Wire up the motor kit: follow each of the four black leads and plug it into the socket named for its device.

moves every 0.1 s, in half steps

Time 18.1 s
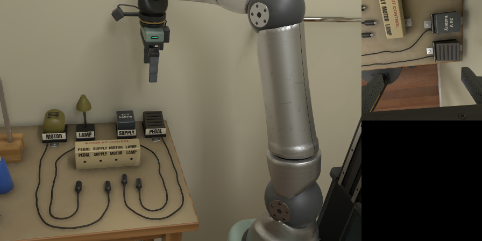C531 R489612491500600500481500598110e547545422

hold
R499500493500508500500
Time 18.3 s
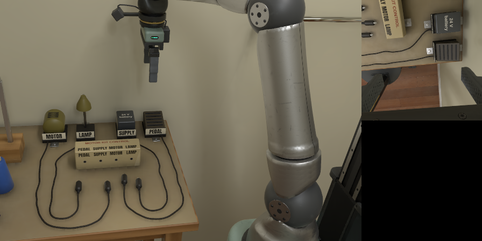C531 R489612491500600500481500598110e547545422

R498502486500524500500
R496502471500536500500
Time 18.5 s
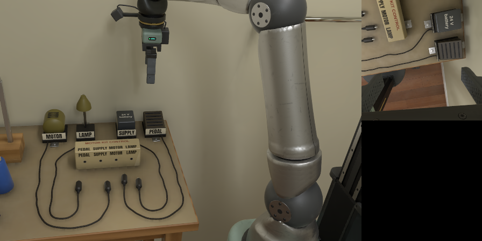C531 R488612489500600500493500600110e547545421

R492502456500544500500
R490504439500550500500
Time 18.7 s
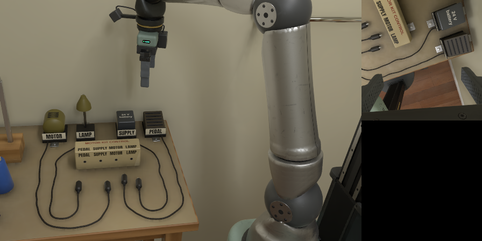C531 R487612483500600500511500599110e548544418

R488504424500554500500
R487506414500558500500
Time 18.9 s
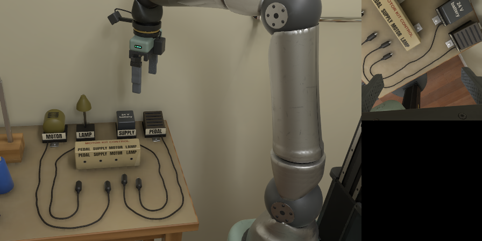C531 R486613474500600500532500595110e551543414

R486506407500560500500
R486506407500562500500
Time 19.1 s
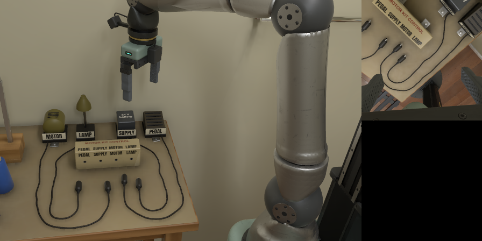C531 R484614464500600501553499585110e554541410

R486506407499562501500
R487506414499562501500
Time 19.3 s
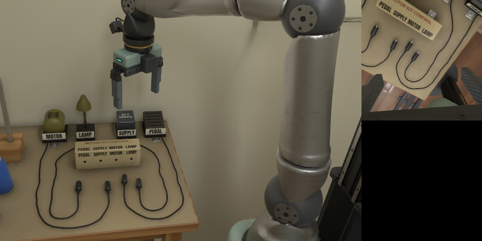C531 R483615454499600501571500570110e558541406

R486504423499560499500
R487504436499556499500
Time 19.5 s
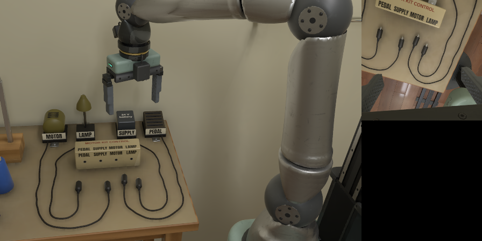C531 R481615446500600500585499552110e560540404

R491504449499552501500
R496502463499546501500
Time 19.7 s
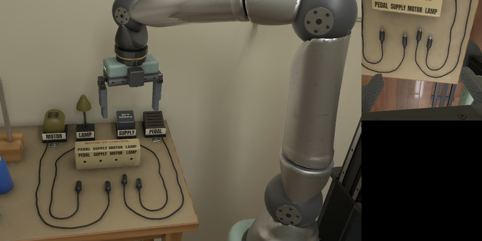C531 R481615441500600500594500535110e561540403

R497502476500538500500
R498502486500526500500
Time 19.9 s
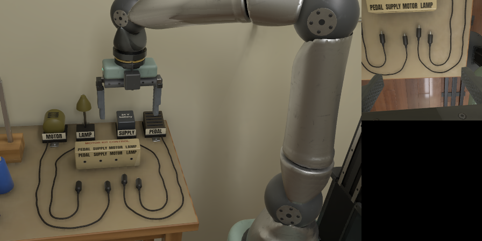C531 R480616438500600500597500523110e561540403

hold
hold
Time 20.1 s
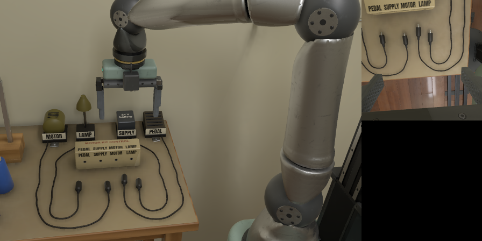C531 R480616438500600500598500520110e562540402

R499502501500500500486
R497514506
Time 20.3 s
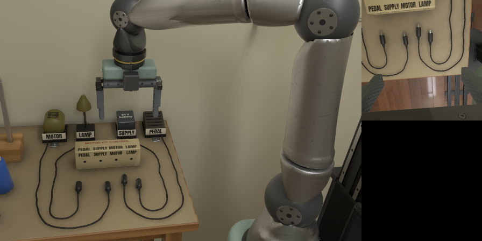C531 R480616438500600500598500520097e562540402

R497532511500502500466
R493558520500504500500
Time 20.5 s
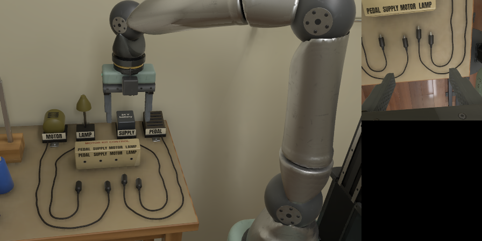C531 R480621440500600500598500519076e560540403

R490580528500504500478
R489592532500504500500
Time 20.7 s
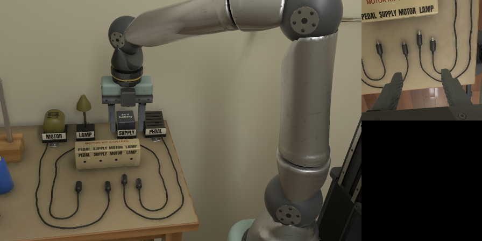C531 R479628442500600500598500518054e556541405

R490596531500504500480
R490598525500504500500
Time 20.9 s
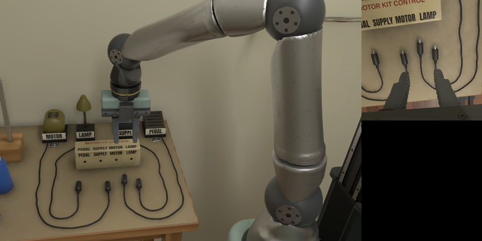C531 R477641446500600500599500516034e550542408

R492598521500504500490
R495588518501504501500
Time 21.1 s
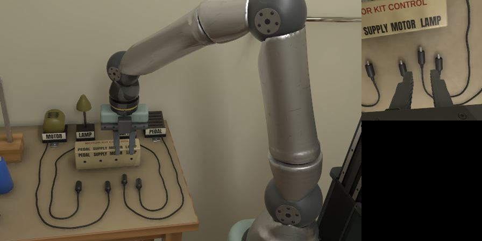C531 R476652448500600500599500514024e544544411

R497574514501504501500
R497554508500504500500
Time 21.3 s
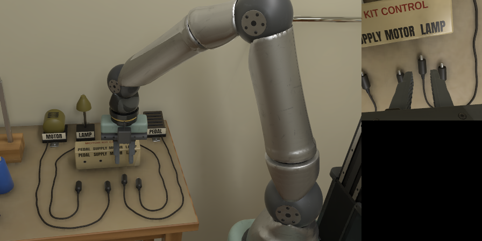C531 R476659450500600500599500513024e539546413

R498534504
R500516500
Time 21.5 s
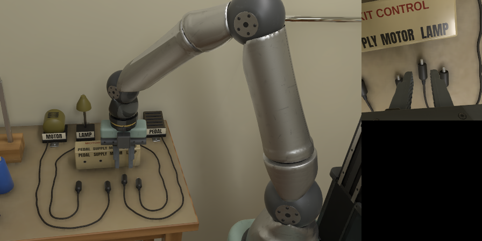C531 R476662450500600500599500512024e537547415

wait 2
R500498500
hold
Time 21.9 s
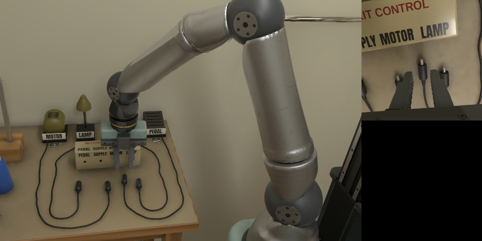C531 R476663450500600500599500512024e537547415

hold
R502512493500502500500
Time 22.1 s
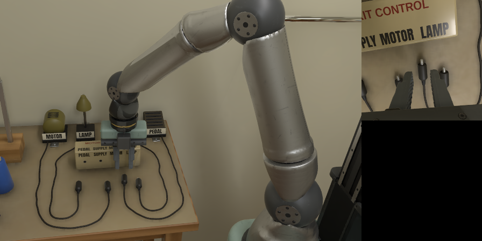C531 R476663450500600500599500512024e537547415

R502526487e495504507
R501536486e488506511
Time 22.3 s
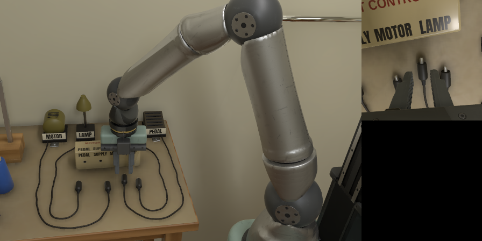C531 R476666448500600500599500511024e536548415

R503540492
R500534494
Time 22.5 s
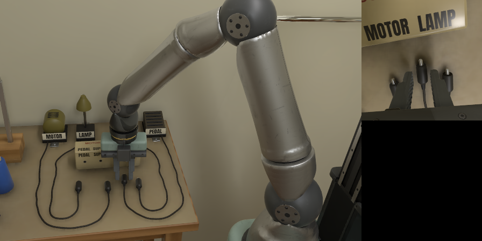C531 R476670448500600500599500512024e534548417

R501522499
R500510500
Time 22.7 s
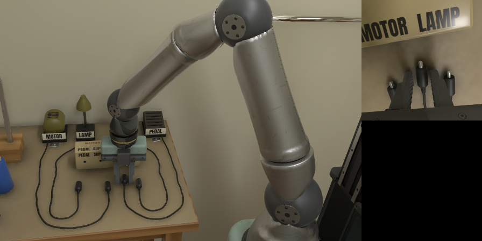C531 R476673447500600500599500511024e532549417

R500502500
hold
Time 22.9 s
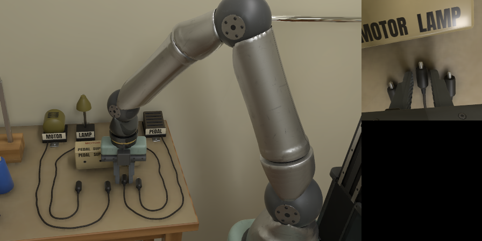C531 R476673447500600500599500511024e532549417

R500500500500500500476
R500500500
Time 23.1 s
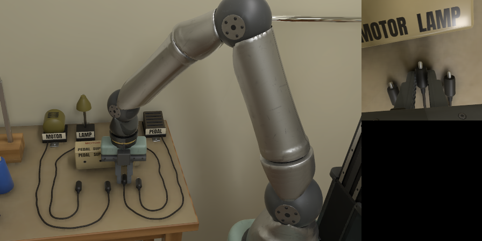C531 R476673447500600500599500511016e532549417

hold
hold
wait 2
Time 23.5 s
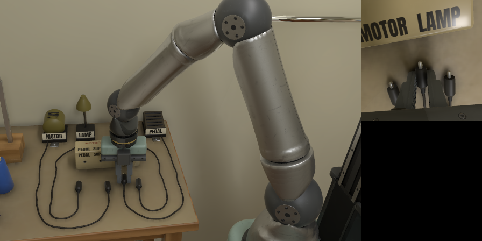C531 R476673447500600500599500511015e532549417

R496482501
R483464502
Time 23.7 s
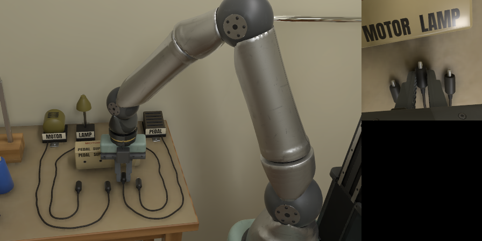C531 R476671447500600500599500511015e533549417

R449464501500496500500
R414476500500492500500
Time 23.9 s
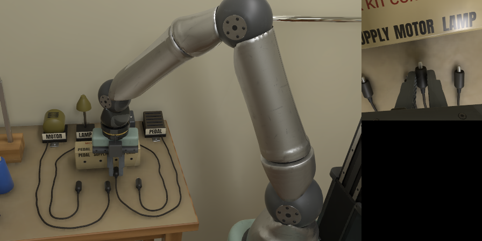C531 R468666447500600500599500513015e532549417

R401490501500490500500
R407500501501490501500
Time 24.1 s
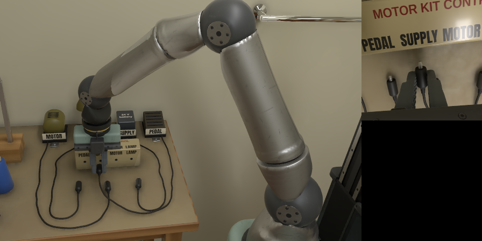C531 R458666448501600500598499517015e526553418

R433510507
R463514510499498501500
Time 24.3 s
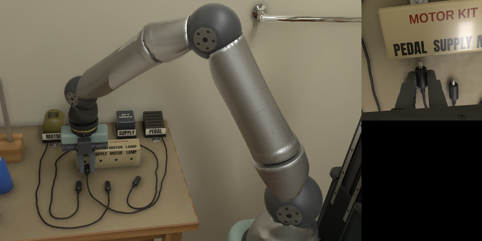C531 R451667449500600500598499519015e520556419

R484508506499498501500
R494502503
